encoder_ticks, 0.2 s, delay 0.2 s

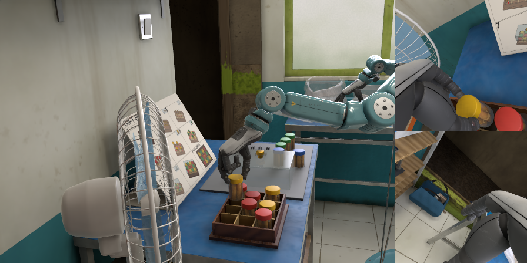R joints -26 42 16 144 32 -76 26, 317 -332 869, -6 0 -100, 100 0 -6, 96, tips 15 -12 123, 21 106 124, 4 106 125. L joints 42 42 5 63 14 -73 28, 544 632 899, 0 -1 -100, -64 -77 1, 22, tips 15 -20 124, 15 -69 125, 7 -45 62. Torso joints 308. Base. Camera 222 1514 1300, 41 -87 -28, -91 -41 -6
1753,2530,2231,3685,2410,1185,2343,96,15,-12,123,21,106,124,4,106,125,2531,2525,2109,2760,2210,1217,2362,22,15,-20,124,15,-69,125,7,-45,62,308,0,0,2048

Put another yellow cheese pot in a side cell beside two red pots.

1753,2530,2232,3685,2410,1185,2342,96,15,-12,123,21,106,124,4,106,125,2511,2503,2107,2706,2197,1292,2369,7,16,-31,123,16,-59,123,7,-45,62,308,0,0,2048
